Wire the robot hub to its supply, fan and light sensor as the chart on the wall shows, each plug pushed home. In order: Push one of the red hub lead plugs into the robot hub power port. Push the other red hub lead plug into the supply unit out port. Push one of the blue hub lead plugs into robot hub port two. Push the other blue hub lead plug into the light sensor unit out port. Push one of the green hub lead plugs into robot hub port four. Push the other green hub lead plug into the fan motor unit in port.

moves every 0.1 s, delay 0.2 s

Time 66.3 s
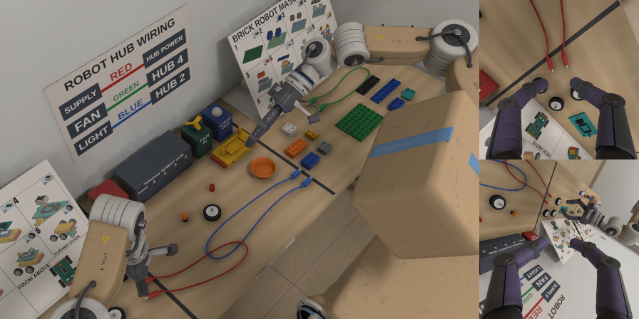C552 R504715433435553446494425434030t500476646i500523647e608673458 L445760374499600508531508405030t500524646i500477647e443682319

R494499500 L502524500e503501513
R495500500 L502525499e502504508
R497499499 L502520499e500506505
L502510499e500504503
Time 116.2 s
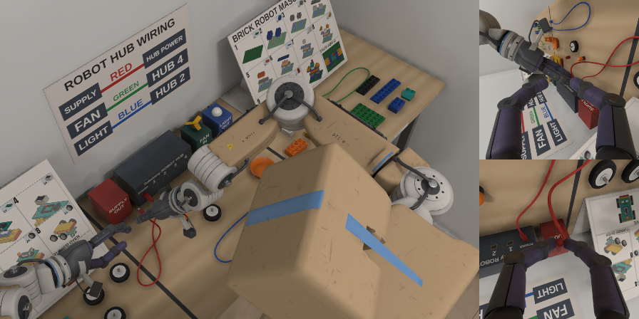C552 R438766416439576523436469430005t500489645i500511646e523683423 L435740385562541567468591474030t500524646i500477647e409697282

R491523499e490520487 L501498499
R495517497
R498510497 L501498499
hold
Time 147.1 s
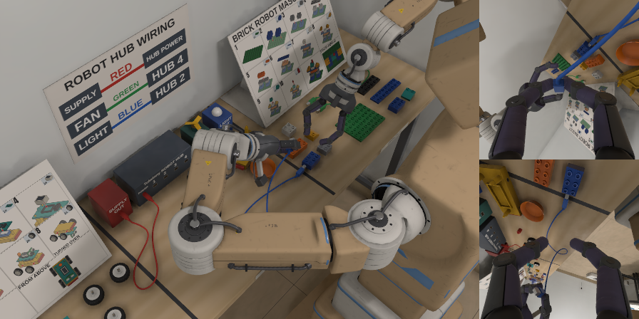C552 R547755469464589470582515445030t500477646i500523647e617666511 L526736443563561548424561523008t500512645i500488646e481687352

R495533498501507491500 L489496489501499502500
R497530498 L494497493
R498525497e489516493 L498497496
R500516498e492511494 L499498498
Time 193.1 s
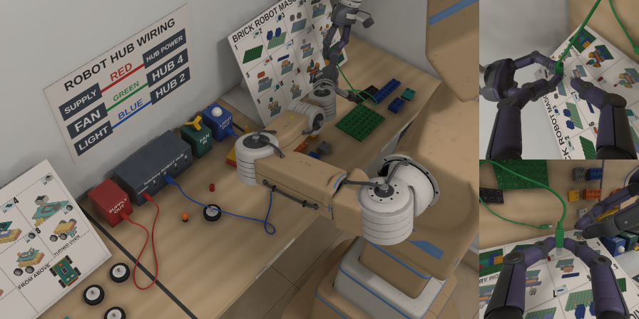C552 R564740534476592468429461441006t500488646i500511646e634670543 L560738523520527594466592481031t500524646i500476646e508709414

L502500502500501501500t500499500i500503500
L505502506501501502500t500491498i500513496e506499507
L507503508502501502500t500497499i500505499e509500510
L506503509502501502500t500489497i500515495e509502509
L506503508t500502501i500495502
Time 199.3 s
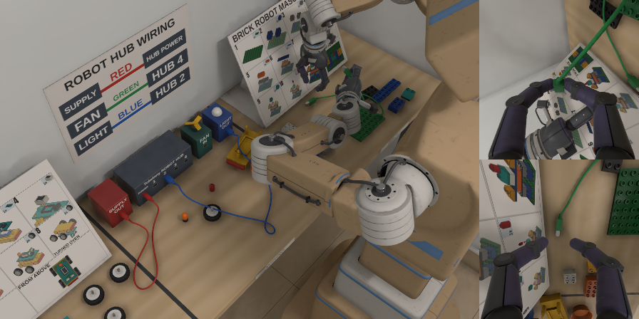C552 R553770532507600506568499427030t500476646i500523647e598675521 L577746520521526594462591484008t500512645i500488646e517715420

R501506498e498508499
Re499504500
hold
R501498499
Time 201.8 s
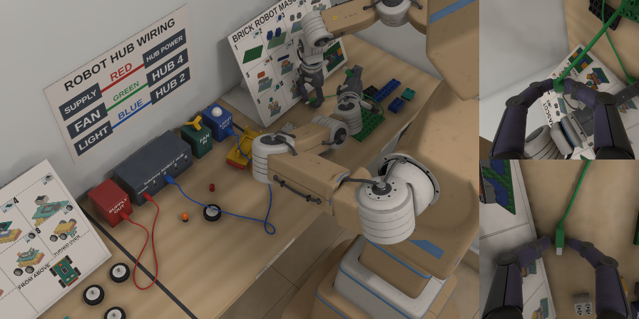C552 R553785533507600506559500420024t500480646i500520646e596689521 L577747519521526594462591483008t500512645i500488646e517716420

Rt500499500
Rt500505500i500496500
hold
hold
Rt500505500i500496500
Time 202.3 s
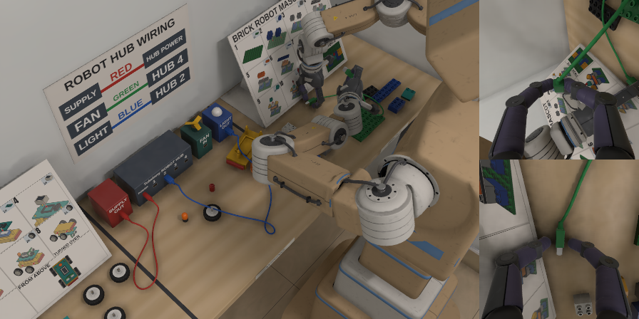C552 R553785533507600506559500419021t500482646i500519646e596689520 L577747519521526594462591484008t500512645i500488646e517716420

R502500498t500505500i500496500
Ri500496500
Rt500505500i500496500
Rt500505500i500499500
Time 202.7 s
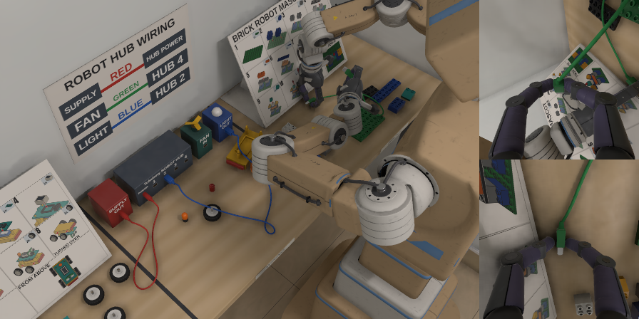C552 R553785533507600506559501419011t500487646i500515646e596689521 L577747519521526594462591484008t500512645i500488646e517716420

Rt500505498i500493497
Rt500514493i500479490
Rt500522487i500467481
Rt500523486i500465479
Rt500523487
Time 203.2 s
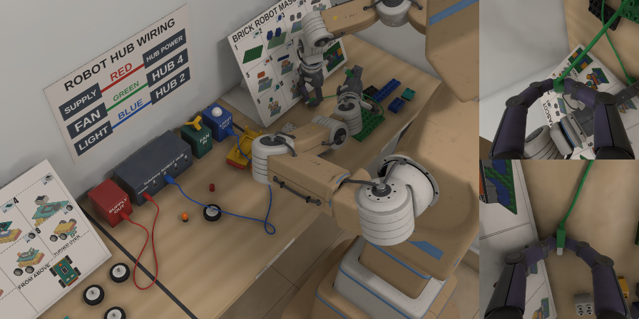C552 R553785533507600506559501419006t500490645i500513646e596689521 L577747519521526594462591484008t500512645i500488646e517716420

hold
Rt500522488
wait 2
R507490501
R512480503
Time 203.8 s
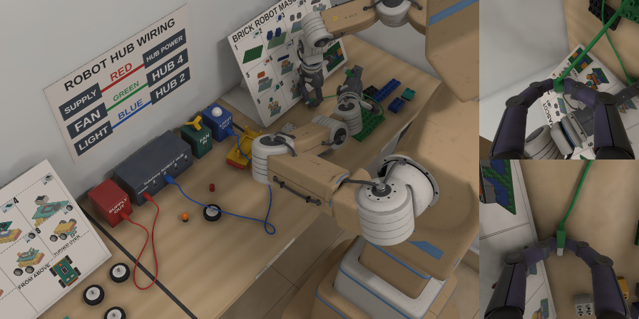C552 R553785533507600506559500420005t500491645i500513646e596689521 L577747519521526594462591484008t500512645i500488646e517716420

R517468507 L501497499
R521461509
R524455513499502500500 L501495499
R526451516499504501500 L500494499
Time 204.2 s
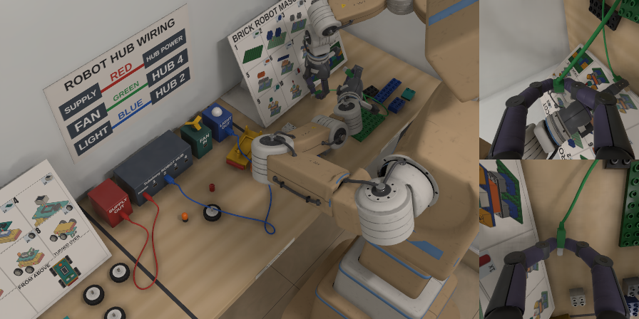C552 R559774536507600506559501420005t500491645i500513646e603680528 L577746520521526594462591484008t500512645i500488646e517715420

R527449518499505502500e532462514 L500492499
R527450518499504502500e532462509 L501491499
R524448515499504501500e529463503 L500488498
R520448511499506502500e524467498 L498483496
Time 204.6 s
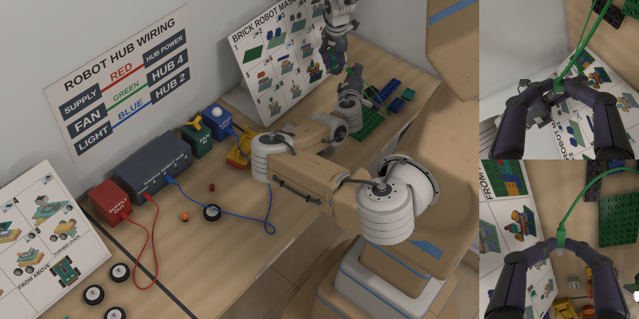C552 R570754543504600505555502416005t500491645i500513646e618665535 L577744520521526594462591484008t500512645i500488646e516714420

R510446504497513506500e526468496 L493473492499499501500
R502444496494521510500e528472496 L491463488498498503500
R494445489493524512500e524478496 L489456486497498504500
R490444486492525513500e522479493 L487451485497498504500
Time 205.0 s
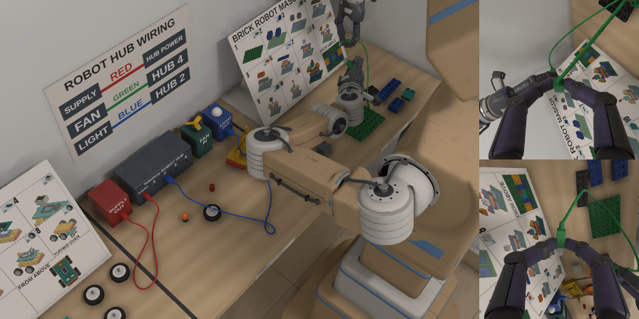C552 R574732546495600501538503408005t500491645i500513646e631651534 L575734517519527594460590482008t500512645i500488646e512708419

R488447483490525512500e518483493 L483452482497498504500
R487453481489524511500 L479458479496498505500
R485466478488523511500 L472470476494497507500
R484476476487524511500 L464481472491496510500e489454485
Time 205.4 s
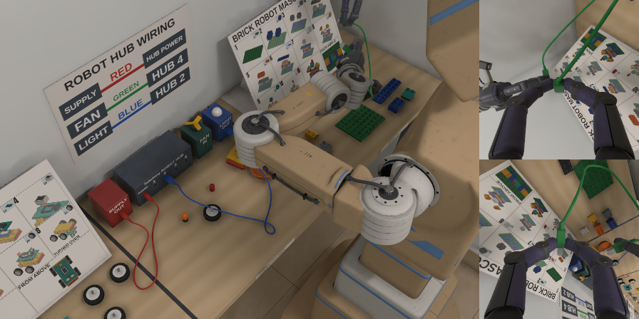C552 R569710539476597494504494400005t500491645i500513646e640644532 L568715510515532594455587477008t500512645i500488646e507693416

R485486473486523511500 L458490468490495512500
R484490471485522510500 L454495465490495512500
R483492470483522510500 L452498464489495511500
R483493471483520509500 L453499465489495511500
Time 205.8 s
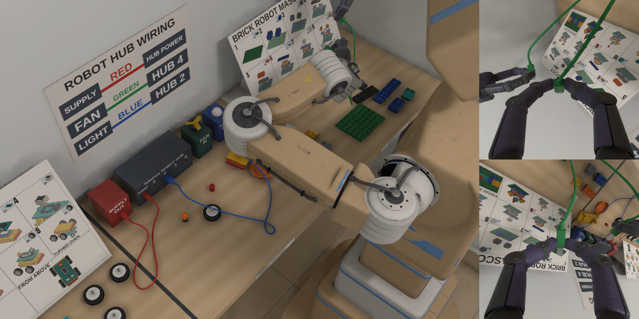C552 R561703529458590487473473408005t500491645i500513646e645648536 L551710498504544590444575465008t500512645i500488646e501677407

R483494472482519508500 L454499465489495511500
R483494471481519508500 L454498464488496511500
R484493471481518508500 L455500465488497511500e493484465
R484493471481517508500 L456502467489497510500e496481464
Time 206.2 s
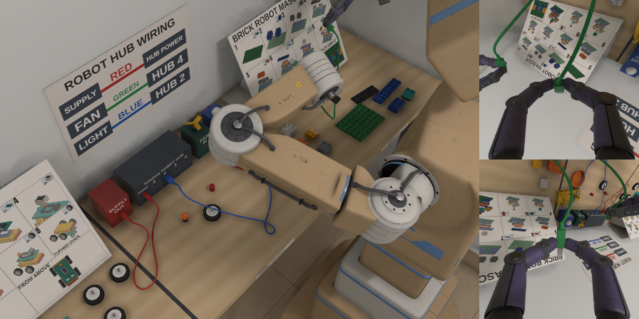C552 R552700516440578480452445432005t500491645i500513646e647655540 L528710482489558581435557450008t500512645i500488646e496669394

R486494472483514506500 L460507471489497509500e497488471
R487494473486510505500 L466513476490497508500t500477488i500535478e496498480
R489495475490507503500 L471521481491498507500
R491495476494504502500 L476525486492498506500
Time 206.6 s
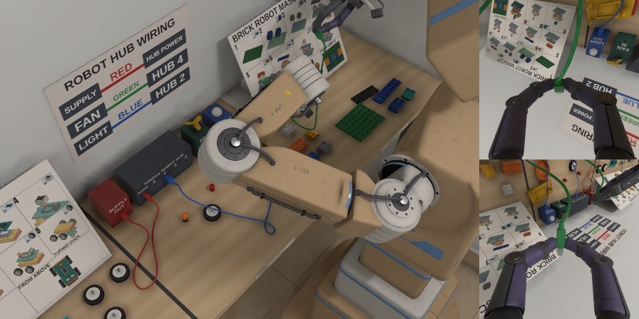C552 R546698506431568476446429454005t500491645i500513646e645659542 L513714472479565573431543442008t500512645i500488646e494665381

R492495476495503502500 L478528487492498506500
R492495477495503502500 L479528488493498506500
R492495478495503502500 L479528489493499506500
R492495478495503502500 L479528488493499505500
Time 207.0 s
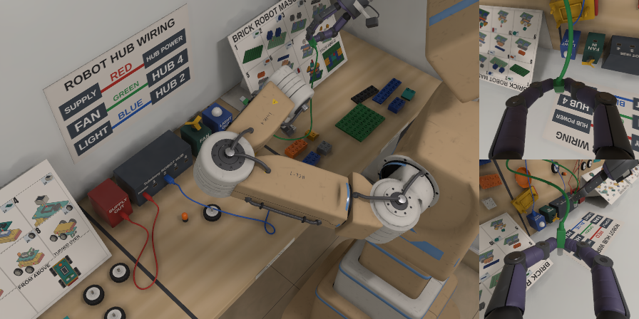C552 R542696496428564474446424463005t500491645i500513646e640658540 L502726466471571565429530436008t500513645i500488646e492670379

R492495477495503502500 L478528488493498505500
R492495476495503502500 L479527489493498506500
R492494477495503502500 L479528489493499506500
R492494478495503501500e485494491 L479528489493499505500
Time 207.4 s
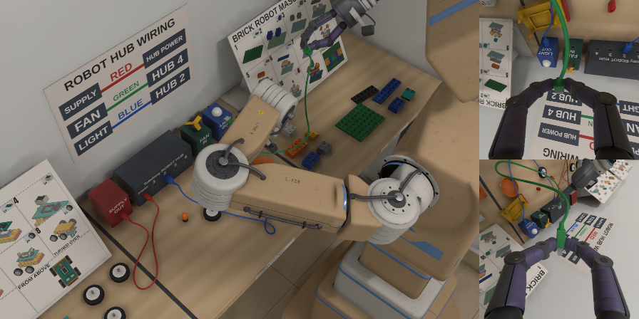C552 R537694485425560473446420473005t500491645i500513646e633657538 L491740461464575555428516432008t500513645i500488646e490677378

R492495478495503501500e485494491 L480527488492499505500
R493495478495503502500 L480526489493499505500
R494495481495503502500 L483522491494499504500
R496496486496502501500 L488517492495499503500
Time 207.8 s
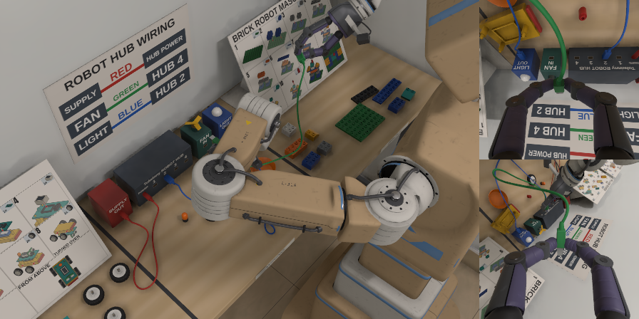C552 R533693478423557473447418480005t500491645i500513646e627654534 L483751458459577548428505430008t500513645i500488646e489683377

R499497493 L495507496
hold
R502499500 L501498500
hold
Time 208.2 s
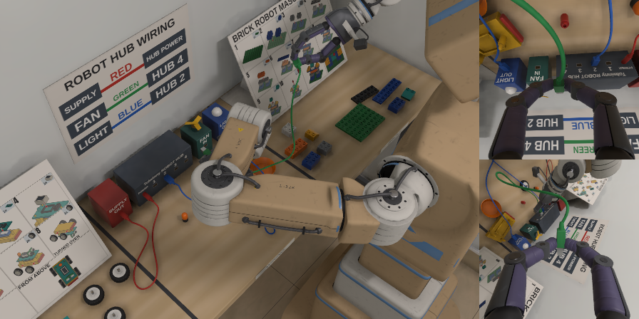C552 R532692474422555472447417484005t500491645i500513646e624654533 L479756455456578544429500430008t500513645i500488646e489686377

hold
hold
L502498500e500497502
R501499501 L503498501
hold
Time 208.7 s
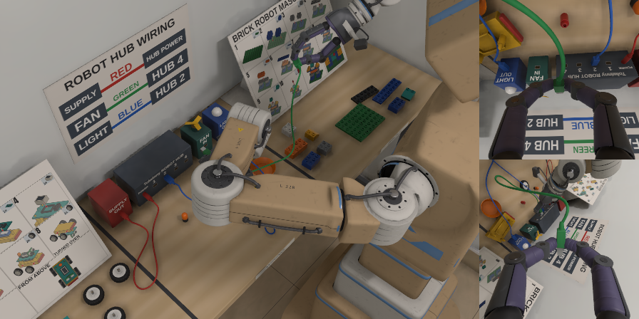C552 R532692474422555472447417484005t500491645i500513646e624654533 L479756456456578544429500430008t500513645i500488646e489685377

hold
hold
hold
hold
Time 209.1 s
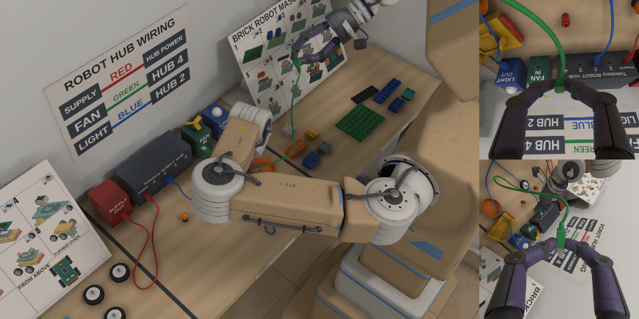C552 R532692474422555472447417484005t500491645i500513646e624654533 L480755456456578544429500430008t500513645i500488646e489685378

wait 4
L499503501
L496509502499499500500
L492515503498499500500
L490518504498499500500
Rt500521488i500465478 L490520504
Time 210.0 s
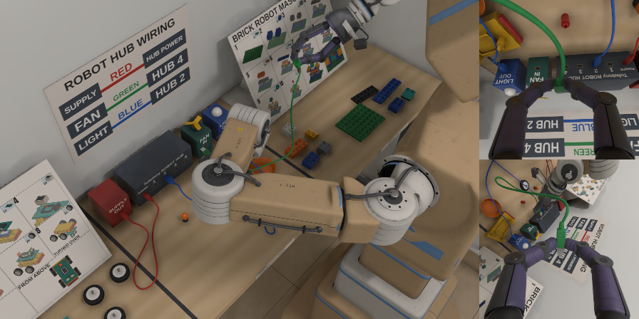C552 R532692474422555472447417484005t500491645i500513646e624654533 L478758457456579543429499429008t500513645i500488646e489687379

L491519504499499500500
L492519503499499500500
L494520503
L497518501
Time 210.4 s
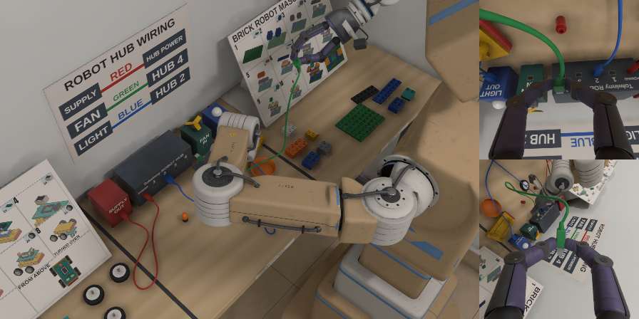C552 R532692474422555472447417484005t500491645i500513646e624654533 L473769459456580540431498428008t500513645i500488646e490693381

L498516500
L499514499
L500510500
L501505499
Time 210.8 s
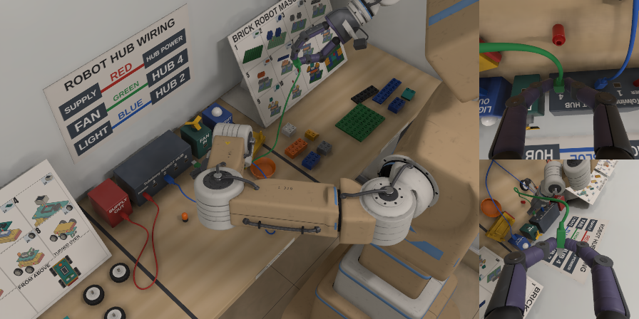C552 R532692474422555472447417484005t500491645i500513646e624654533 L471776459456580540431498428008t500513645i500488646e490697381

hold
hold
hold
hold
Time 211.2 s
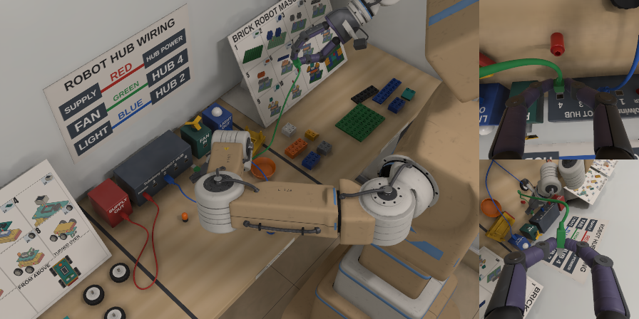C552 R532692474422555472447417484005t500491645i500513646e624654533 L471778459456580540431498428008t500513645i500488646e490698381

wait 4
L498498503e501496507
L495497506e501496509
L494496508
L494497507
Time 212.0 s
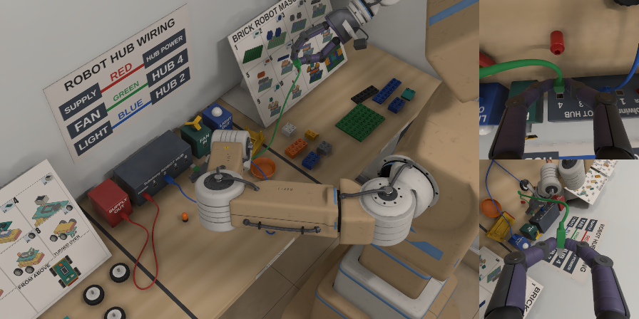C552 R532692474422555472447417484005t500491645i500513646e624654533 L470778461456580540431498428008t500513645i500488646e490697382

R502498499 L494497506
L495498505
L496498504
L498498503
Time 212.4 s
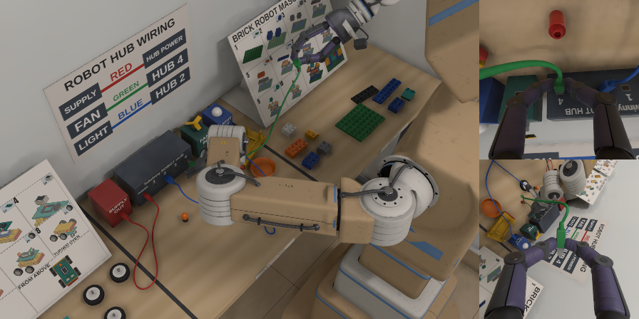C552 R532692474422555472447417484005t500491645i500513646e624654533 L467777463456580540431498428008t500513645i500488646e491697385

L499498502500500500500
hold
hold
hold
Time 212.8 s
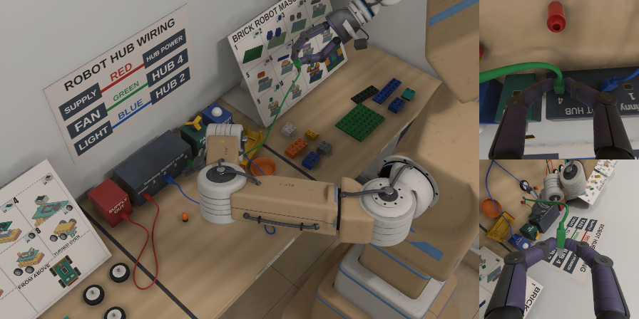C552 R532692474422555472447417484005t500491645i500513646e624654533 L466777464456581540430498428008t500512645i500488646e491697385

L498497503
L496497504
L495497505
L496497505
L495497505
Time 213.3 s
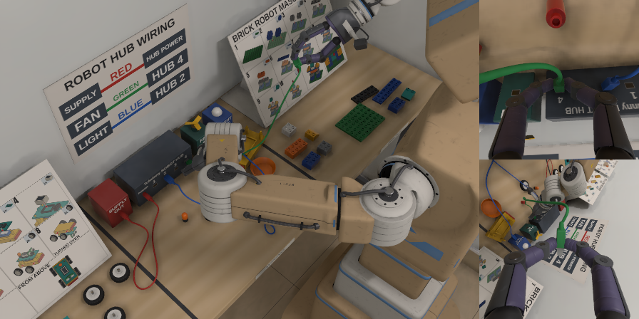C552 R532692474422555472447417484005t500491645i500513646e624654533 L465777465456581540430498428008t500512645i500488646e491697386

L495497506
hold
L497497503
hold
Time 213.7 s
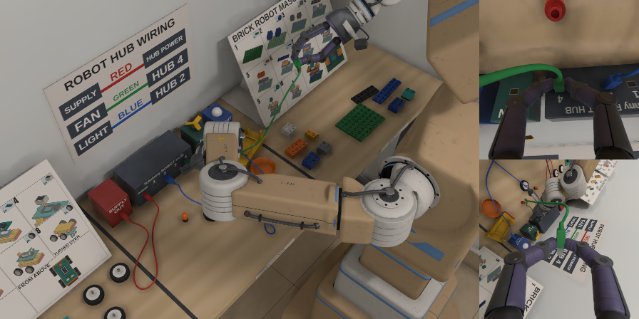C552 R532692474422555472447417484005t500491645i500513646e624654533 L464778466456581540430498428008t500513645i500488646e492697387

hold
L500496501
L501496500
L502497499
L503497498
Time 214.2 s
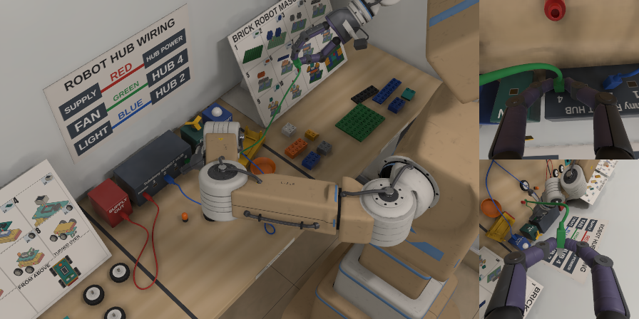C552 R532692474422555472447417484005t500491645i500513646e624654533 L465777465456581540430498428008t500513645i500488646e491697387

hold
hold
hold
hold
hold
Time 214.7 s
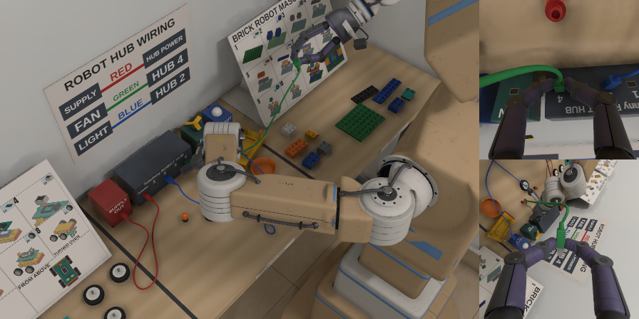C552 R532692474422555472447417484005t500491645i500513646e624654533 L465777465456580540430498428008t500513645i500488646e491697386

L501498499
hold
hold
hold
L501498500
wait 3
L501498499t500481491i500529483
L502498499t500493497i500512495
L503497499t500501500i500499500
Lt500503500i500497500
L502497499t500504500i500496500
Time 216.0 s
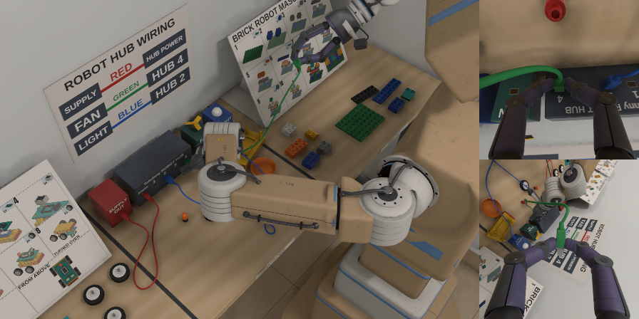C552 R532692474422555472447417484005t500491645i500513646e624654533 L465777465456580540430498428010t500513646i500487646e491697386

Lt500510500i500490500
hold
Lt500506500
hold
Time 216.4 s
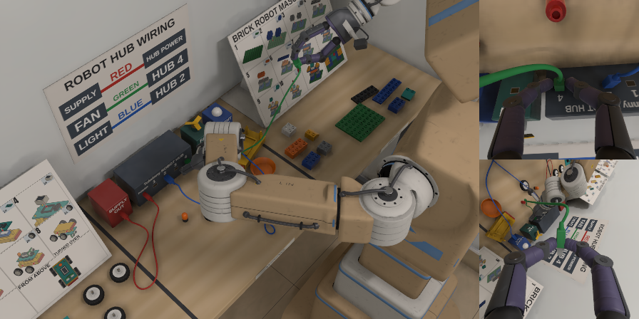C552 R532692474422555472447417484005t500491645i500513646e624654533 L465777465456580540430498428023t500521646i500481646e491697386

hold
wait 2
L502498499
L502492498
L503485496
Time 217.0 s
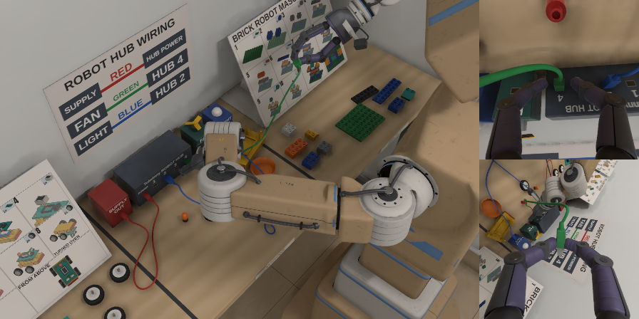C552 R532692474422555472447417484005t500491645i500513646e624654533 L465777465456580540430498428032t500525646i500476646e491697386

R501500499 L504477494
R501503499 L506472493
R501511498 L508467491500501499500
R500519497500499500500 L510465490501503497500
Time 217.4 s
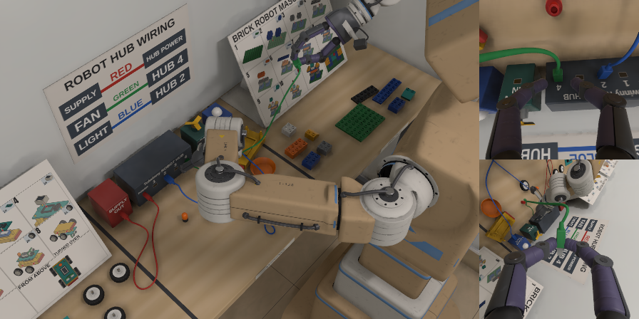C552 R532693474422555472447417484005t500491645i500513646e624655533 L466769463456580541430498428032t500525646i500476646e490693383

R499527495500498501500t500520489i500464477 L512463488502504496500
R498534494499498501500 L514461487502504496500e499479480
R498537494499498501500 L516460487502504496500e500478481
R498536495499498501500 L518461488503505495500e501479480
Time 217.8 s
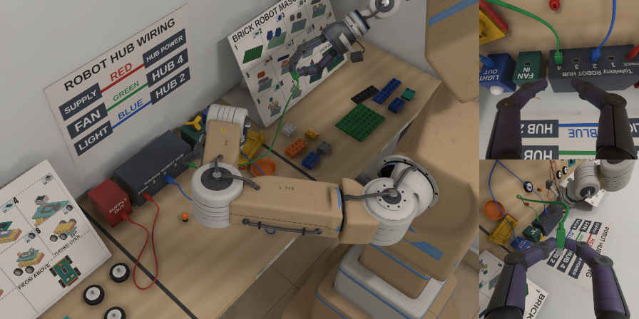C552 R531704472422555470448417483005t500490645i500512645e620662535 L471754458462581545427503432032t500525646i500476646e489685375

R499534495500498500500 L524465489504507493500
R499526496500498501500 L528467493505508492500
R500523496 L535473495506510490500
R500520498e497518502 L541476498507512488500
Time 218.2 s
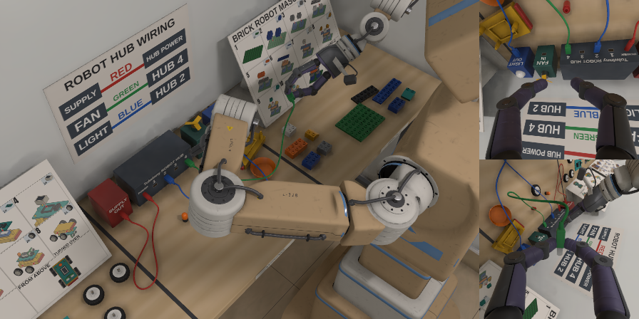C552 R529718470423554468449416482005t500490645i500512645e617673537 L480739454473581552422513439032t500525646i500476646e489678365

R500517497499499500500e497515501 L545477499508513487500
R500517497e498516501 L546478500509513487500
R500516498e497517501 L545479500509513488500
R500516498500499501500e498517502 L545479501509513488500
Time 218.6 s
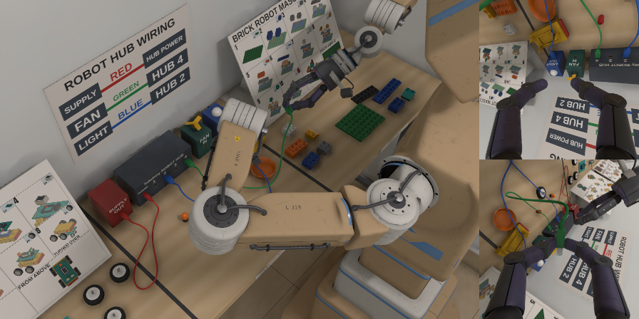C552 R529727469423554466449416482005t500490645i500512645e615680537 L498730453496577564417533455032t500525646i500476646e491678356

R500515498e499514500 L543483502509513487500
R500513498 L539488504509513488500
R501509498499499500500 L532495508506509491500
R501504499 L524503511503504496500
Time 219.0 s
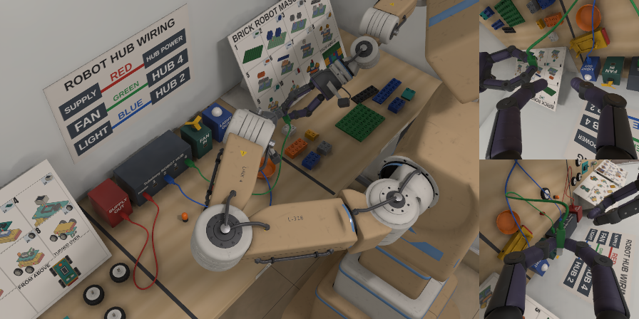C552 R528734468423554466450416481005t500490645i500512645e614686537 L516724454520567571418551475032t500525646i500476646e491681350

R501502500 L517509513
L511511511
L505507506
hold
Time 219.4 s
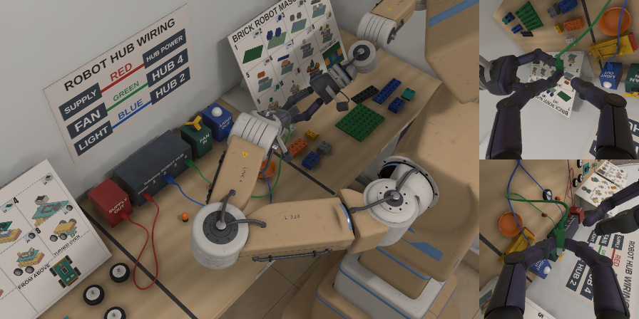C552 R528735468423553465450415482005t500490645i500512645e615688537 L523727458525565572419554479032t500525646i500476646e490683355

hold
L502498500
L502499501t500497500i500504500
L503501503499499500500t500495499i500508498
L505504504498497500500t500497500i500503500
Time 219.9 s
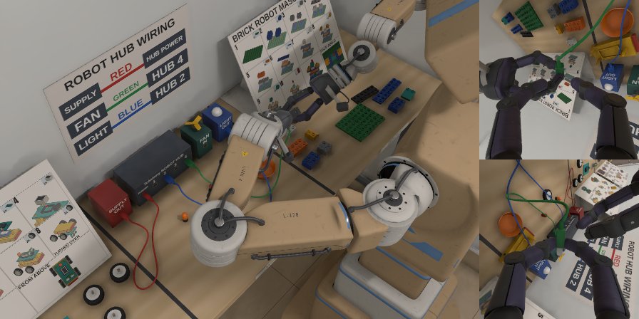C552 R528735468423553465450415482005t500490645i500512645e615688537 L523728459525565572419554479031t500524646i500476646e490684356

L507507506497496500500t500494498i500509497
L507510507497496501500t500500501i500499501
L507510506t500495499i500507498
L507509505t500503501i500496502
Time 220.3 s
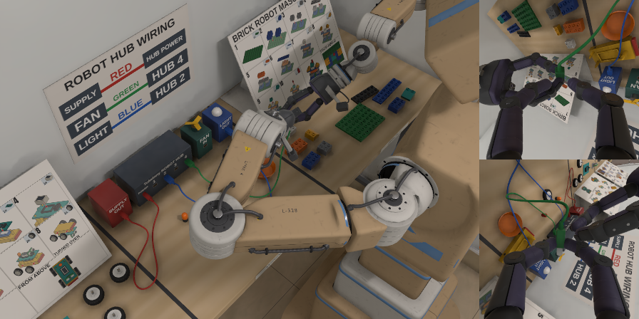C552 R528735468423553465450415482005t500490645i500512645e615688537 L525732462521567571420553473019t500519645i500483645e489684361

L506507504
L504505504500500500500
L503502502
hold
